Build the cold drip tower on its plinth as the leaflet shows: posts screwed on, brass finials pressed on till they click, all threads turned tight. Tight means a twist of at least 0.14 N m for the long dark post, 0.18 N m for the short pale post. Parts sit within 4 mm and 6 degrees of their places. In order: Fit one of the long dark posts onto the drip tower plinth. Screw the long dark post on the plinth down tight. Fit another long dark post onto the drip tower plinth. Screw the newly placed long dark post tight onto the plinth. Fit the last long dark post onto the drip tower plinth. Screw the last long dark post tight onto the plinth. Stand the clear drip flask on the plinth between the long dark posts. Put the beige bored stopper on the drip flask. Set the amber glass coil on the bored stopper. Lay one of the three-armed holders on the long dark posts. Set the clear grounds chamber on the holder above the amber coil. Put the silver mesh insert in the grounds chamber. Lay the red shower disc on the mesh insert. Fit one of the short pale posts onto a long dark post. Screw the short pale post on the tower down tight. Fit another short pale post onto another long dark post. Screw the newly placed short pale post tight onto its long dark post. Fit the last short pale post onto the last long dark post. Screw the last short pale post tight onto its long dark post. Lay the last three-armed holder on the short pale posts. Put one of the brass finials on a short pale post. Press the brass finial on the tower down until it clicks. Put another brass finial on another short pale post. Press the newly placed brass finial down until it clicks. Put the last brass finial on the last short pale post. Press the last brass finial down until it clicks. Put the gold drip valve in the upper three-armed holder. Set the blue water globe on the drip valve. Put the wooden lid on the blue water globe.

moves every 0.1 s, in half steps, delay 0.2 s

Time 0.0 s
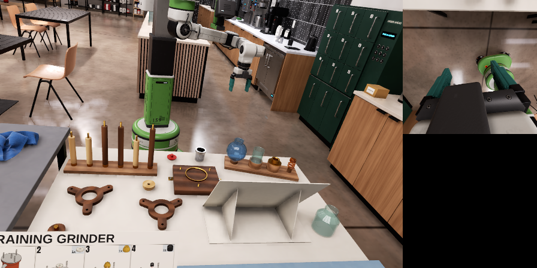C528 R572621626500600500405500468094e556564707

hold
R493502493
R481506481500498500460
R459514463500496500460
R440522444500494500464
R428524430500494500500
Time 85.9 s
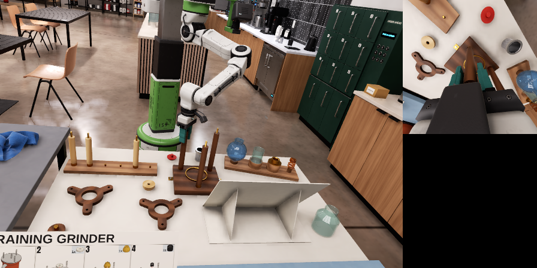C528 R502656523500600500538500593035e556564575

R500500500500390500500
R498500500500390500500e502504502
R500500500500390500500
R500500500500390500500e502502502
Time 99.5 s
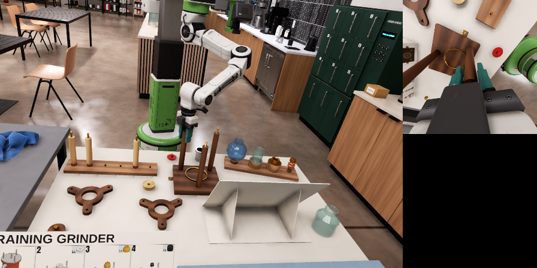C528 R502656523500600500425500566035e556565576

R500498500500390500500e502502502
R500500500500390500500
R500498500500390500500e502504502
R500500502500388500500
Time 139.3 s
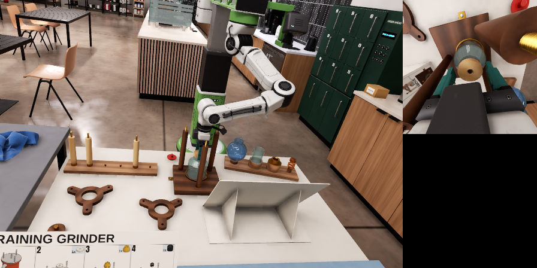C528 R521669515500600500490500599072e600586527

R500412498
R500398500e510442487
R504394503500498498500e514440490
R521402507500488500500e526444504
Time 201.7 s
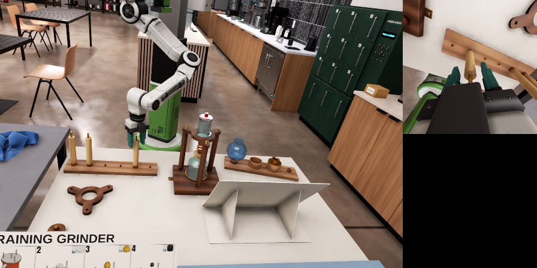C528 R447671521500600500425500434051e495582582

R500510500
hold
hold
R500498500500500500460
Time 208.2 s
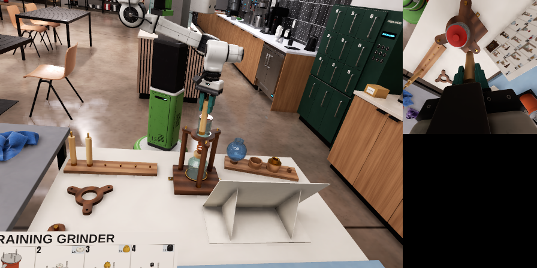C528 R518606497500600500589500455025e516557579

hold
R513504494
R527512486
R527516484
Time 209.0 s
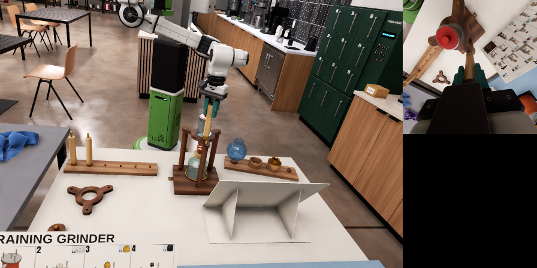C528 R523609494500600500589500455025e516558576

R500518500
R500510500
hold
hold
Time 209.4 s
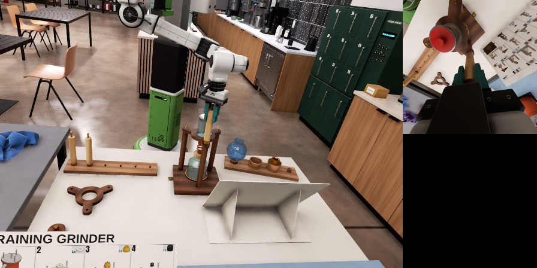C528 R524614494500600500589500455025e515561576

R500504500498546500500e503490505
R500504500498592500500
R500504500500610500500
R500504500500612500500e504486503
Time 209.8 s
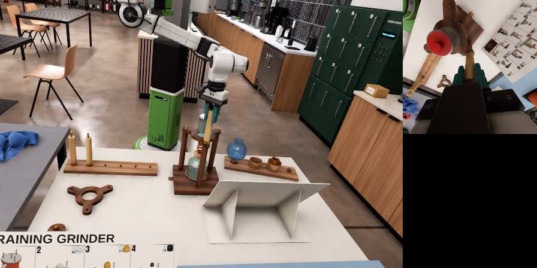C528 R524614494500600500577500436025e516559576

R500504502500614500500
R500504502500614500500e504484503
R500504502500614500500
R500504502500612500500
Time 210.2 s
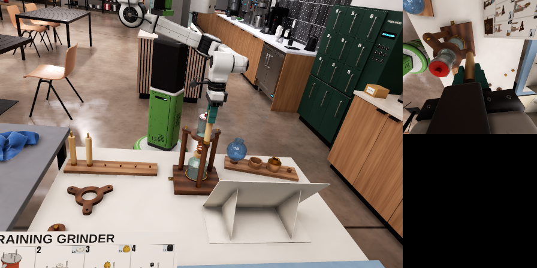C528 R524614494500600500505500400025e516556576

R498504502500612500500e504484499
R500504502502614500500
R500504502502614500500
R500504502502612500500e501492496
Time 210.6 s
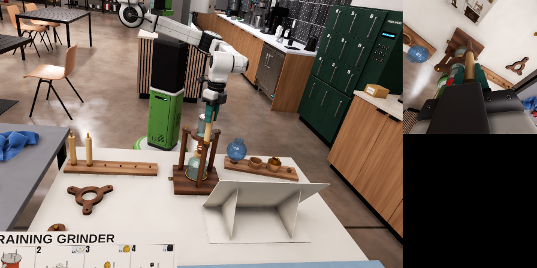C528 R524614494500600500430500428025e517553576

R500504502502612500500
R500504502500614498500e502488498
R500504502500614498500
R500504502500614498500
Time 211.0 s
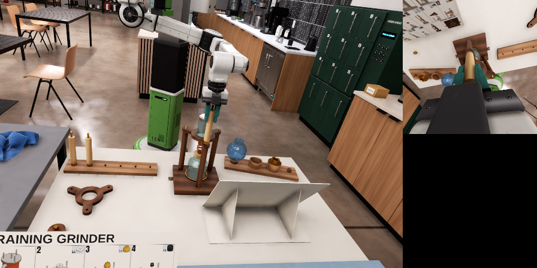C528 R524614494500600500400500503025e517551576

R500504502500612498500e502488500
R500504502500612498500
R502504502500614498500
R502504502500614498500e500494498
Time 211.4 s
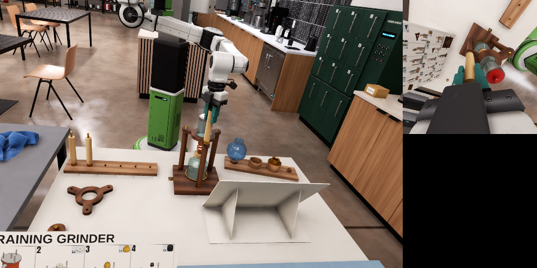C528 R524614494500600500435500576025e518549576

R502504502500612498500
R500504500500612498500e502490502
R500504500500614498500
R500504500500606498510
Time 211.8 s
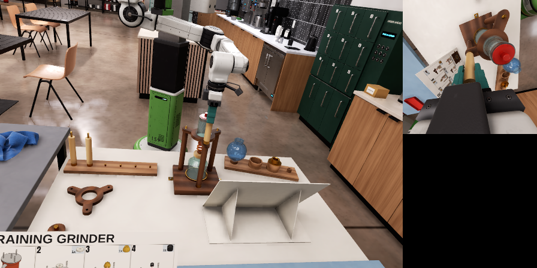C528 R524614494500600500512500599025e518547576

R500504502498568500500
R502504502498526500500
R500504500
hold
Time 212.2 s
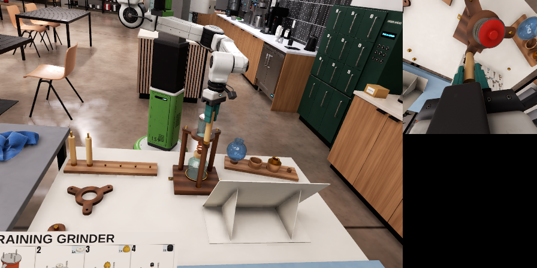C528 R524614494500600500566500575025e518547576

hold
R500498500500492500500e500492498
R500500500500454500500e500494498
R500500500500414500500
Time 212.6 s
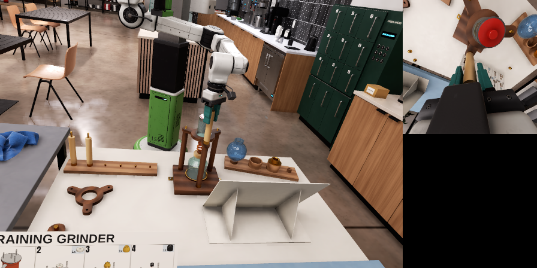C528 R524615494500600500566500575035e518547576

R500500502500394500500
R500498500500390500500e500502502
R500500500500388500500
R500500500500388500500
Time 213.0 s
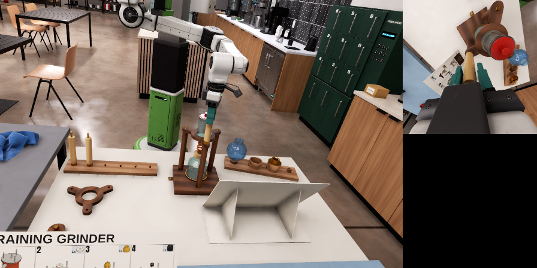C528 R524615494500600500510500600035e518548576

R500498500500388500500e498510498
R500498500500390500500
R500498500500390500500e500502502
R498500502500388500500
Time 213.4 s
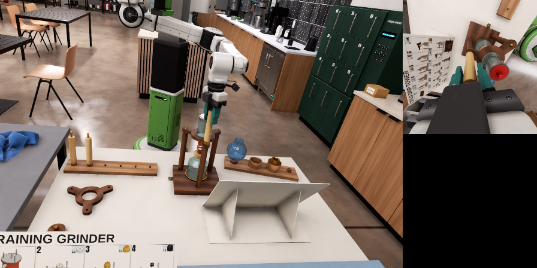C528 R524615494500600500433500574035e518549576

R500500502500388500500
R500500500500388500500e498508500
R500500500500388502500
R500498500500390502500
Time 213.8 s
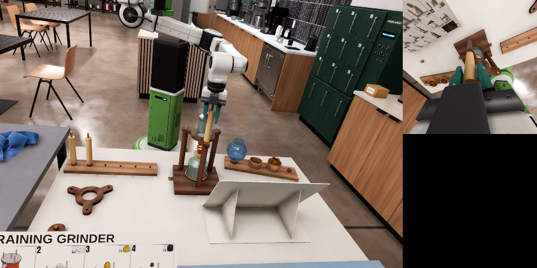C528 R524615494500600500400500501035e518551576

R500500500500390500500e498510498
R500500500500388500500
R498500502500388500500e498510498
R500498502500390500500
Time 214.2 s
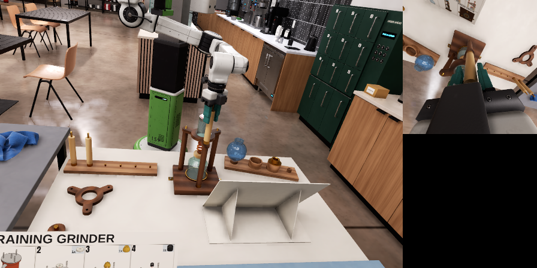C528 R524615494500600500431500427035e517553576

R500498500500390500500e498510500
R500500500500388500500
R500500500500388500500e496514497
R498498500500390500500
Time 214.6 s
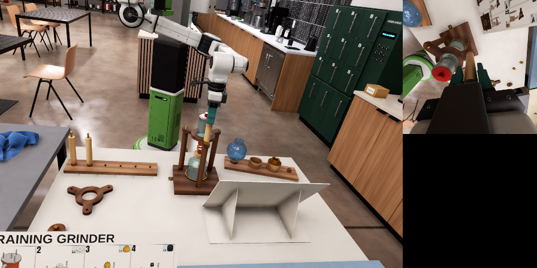C528 R524615494500600500507500400035e517555576

R500500500500390500500e496514497
R500500500500396500500
R500498500500434500500
R498500500500476500500
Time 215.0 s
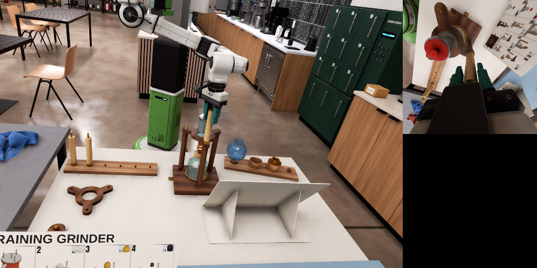C528 R524615494500600500577500437035e516559576

R500500500
R500500500498500500465
hold
hold
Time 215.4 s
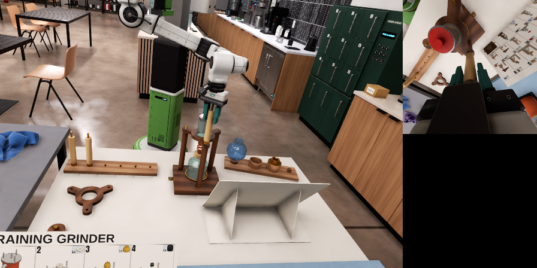C528 R524615494500600500588500453035e515560576

hold
hold
hold
hold
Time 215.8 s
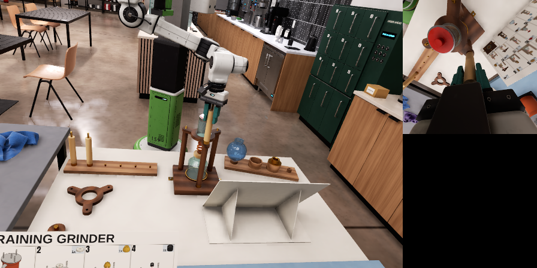C528 R524615494500600499588500453026e515561576

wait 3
R500498502500546500500e504486499
R500498502500592500500
R500500502500610500500e506478499
R500500500502610498500
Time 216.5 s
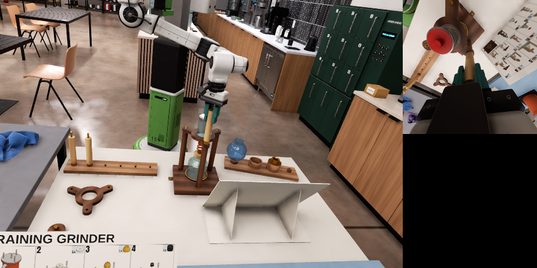C528 R524615494500600499582500442025e516560576

R500500500500612498500
R500500502500612498500e503488496
R500500502500612498500
R500500502500612498500e504482499
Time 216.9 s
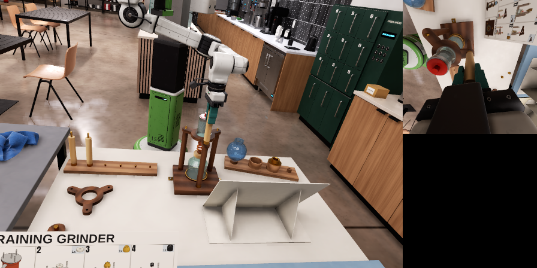C528 R524615494499600500514500401025e517556576

R500500500500610498500
R500500500500610498500
R500500502500612498500e502486500
R500500502500612500500
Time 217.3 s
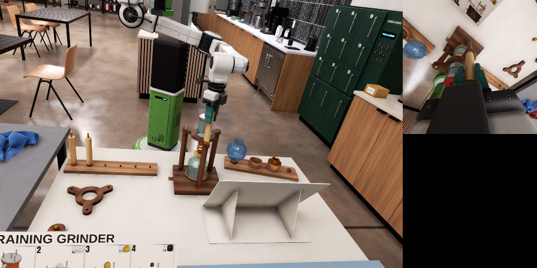C528 R524615494499600500437500423025e517553576

R500500502500612500500
R500500502500612500500e502490500
R500500502500612500500
R500500502500610500500e502490500
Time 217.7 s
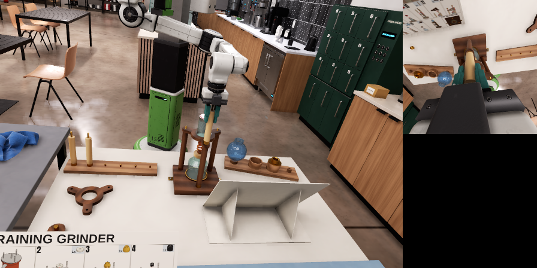C528 R524615494500600501400500495025e517551576

R500500502500610500500
R500500502500612500500e502488502
R500500502500612500500
R500500500500612500500
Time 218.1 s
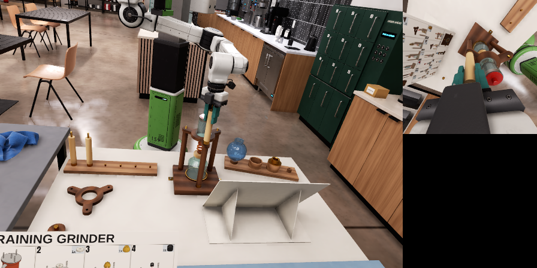C528 R524615494500600500428500569025e518549576

R500500500500612500500e501490504
R500500502500610500500
R500500502500610500500
R500500500500604500510e500496498
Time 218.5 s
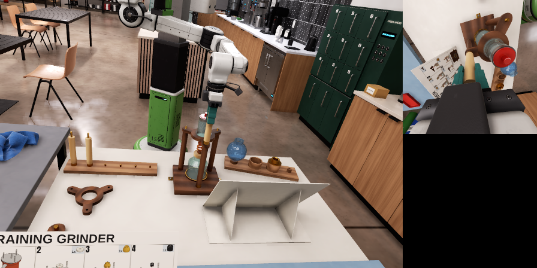C528 R524615494500600500503500600025e518547576

R500500500500566500500
R500500500500524500500
hold
R500498500500492500500
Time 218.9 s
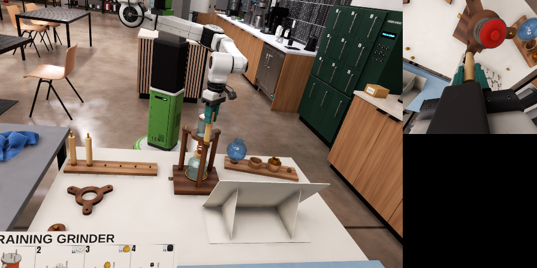C528 R524615494500600500566500576027e518546576

R500498500500454500500
R500498500500414500500e500502500
R500498502500392500500
R500498502500388500500e500504502
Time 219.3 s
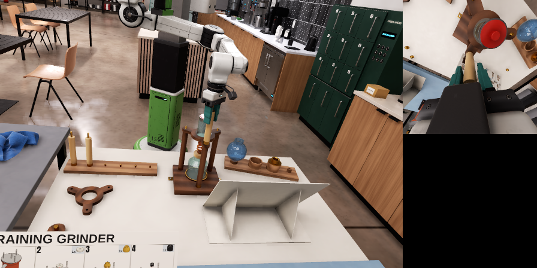C528 R524615494500600500556500583035e518547576

R500500500500388500500
R500500500500390500500e498508498
R498500500500390500500
R500500500500388500500e500502502
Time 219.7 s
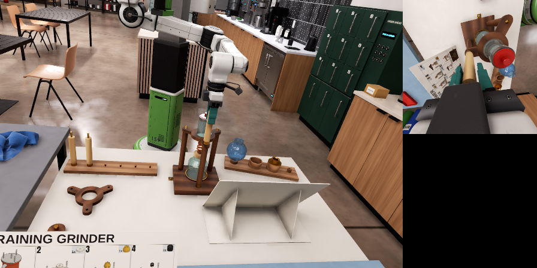C528 R524615494501600500478500598035e518548576

R500500500500388500500
R500498500500390500500
R498498500500390500500e498510500
R500500502500388500500
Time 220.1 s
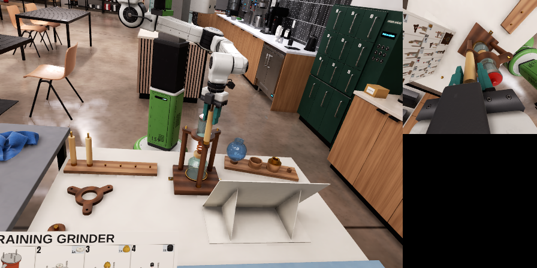C528 R524615494500600500414500550035e518549576

R500500500500388500500e498510502
R500500500500388500500
R500498500500390500500e500504502
R500500500500390500500
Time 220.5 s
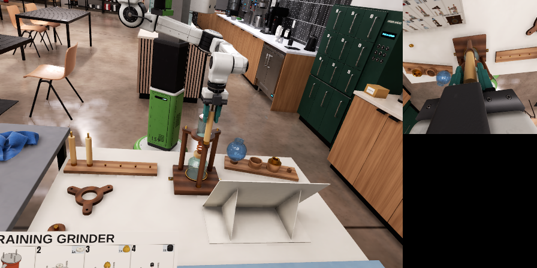C528 R524615494500600500404500471035e517552576

R500498500500388500500
R498500500500388500500e498510502
R500500502500388500500
R500498500500390500500
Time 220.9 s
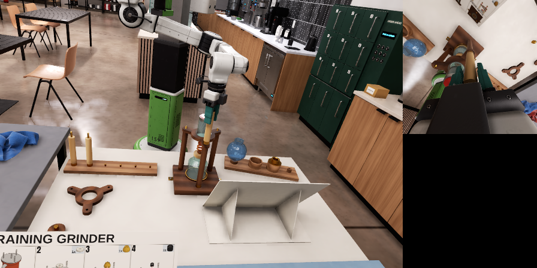C528 R524615494500600500457500410035e517554576

R500498500500390500500e497512504
R500500500500388500500
R500498500500388500500
R500500500500396500500e496516501
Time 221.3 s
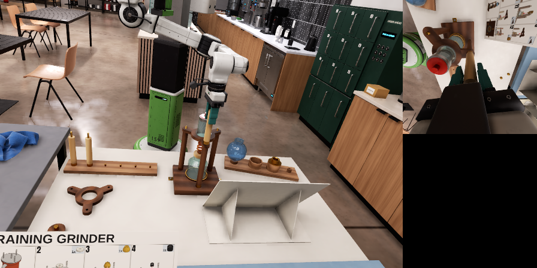C528 R524615494499600500537500407035e516557576

R500500500500436500500
R500500502500476500500
hold
R500498500500500498465
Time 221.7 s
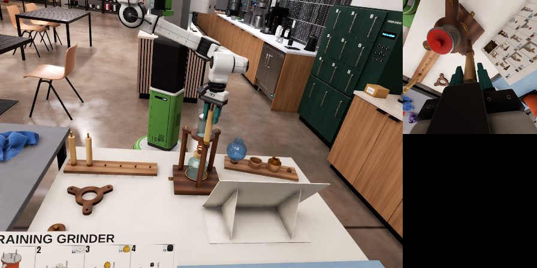C528 R524615494499600500588501452035e516559576

hold
hold
hold
hold
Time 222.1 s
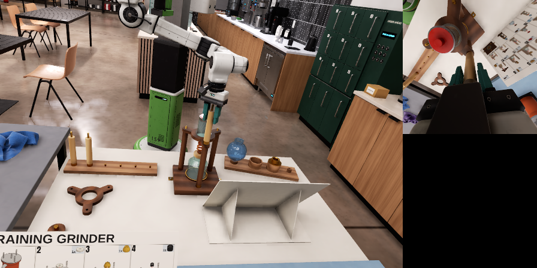C528 R524615494500600500589500453035e516559576

hold
hold
hold
R500500500500546500500
R500500500500592500500e504486503
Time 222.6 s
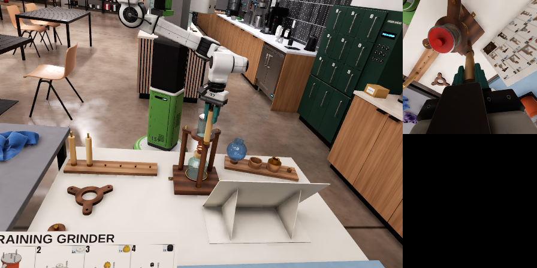C528 R524615494500600500588500453025e516559576

R500500500500610500500
R500500500500612500500e504484501
R498500502500612500500
R500500502500610500500e504484501
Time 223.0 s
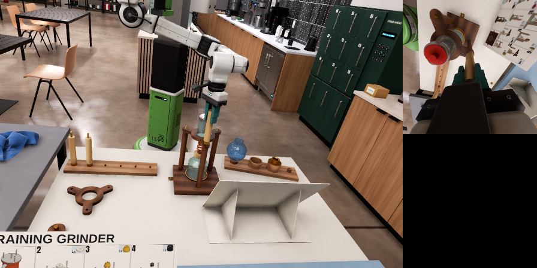C528 R524615494500600500552500415025e516557576

R500500502502610500500
R500500502502612500500
R500500502502612500500e502486498
R500500502502612500500
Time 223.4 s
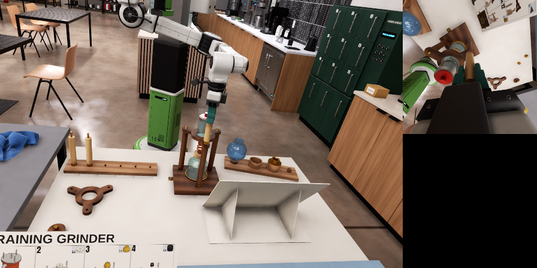C528 R524615494500600500473500404025e517554576

R500500502502612500500e502486498
R500500502502612500500
R500500502502610500500e502484498
R500500502500610498500
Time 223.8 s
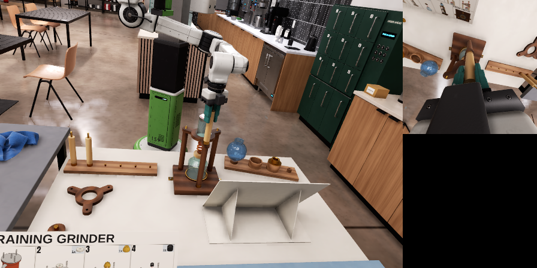C528 R524615494500600500411500455025e517552576

R500500502500612498500
R500500502500612498500e502488500
R500500502500612498500
R502500502500612498500
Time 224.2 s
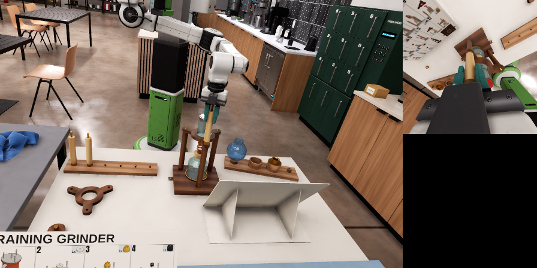C528 R524615494500600500406500535025e518550576

R502500502500610498500e500494498
R502500502500610498500
R502500502500612498500e502488500
R502500500500612498500
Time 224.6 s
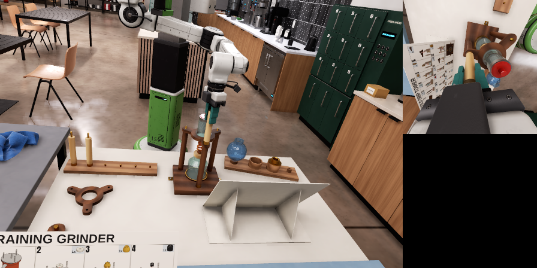C528 R524615494500600500462500593025e518548576

R500500500500612498500
R500500500500604500510e500496500
R502500500500566500500
hold
